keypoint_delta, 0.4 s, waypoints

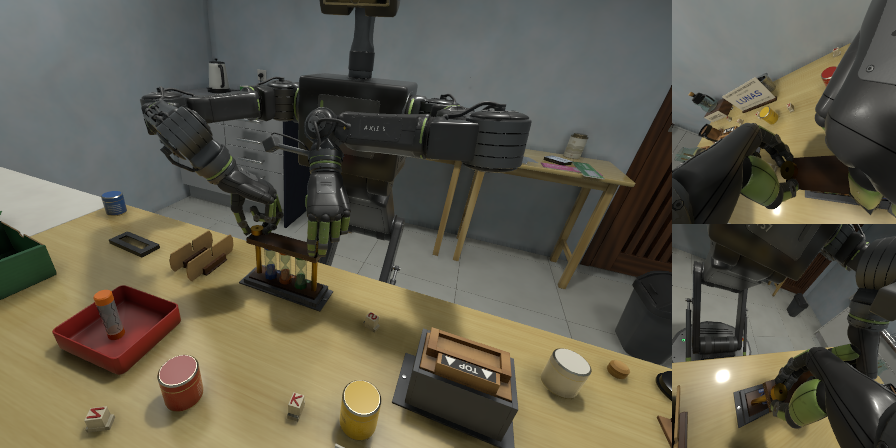R -140 332 579, 0 100 0, 92 0 39, 21, tips 15 28 125, 24 65 126, 6 64 126, -10 40 66, -21 39 59. L -15 335 528, 0 100 1, -10 -1 99, 23, tips 15 -24 124, 24 -62 126, 7 -62 125, -10 -41 66, -22 -39 60. Base. Camera 466, 3 48 88, 100 -7 0

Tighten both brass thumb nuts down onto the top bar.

R500502499514499514484500489t501514496i499492497m500494498r500500498l501500497 L499501499512501497492501507t500497499i499501499m500505500r500500500l500500499 B500500500
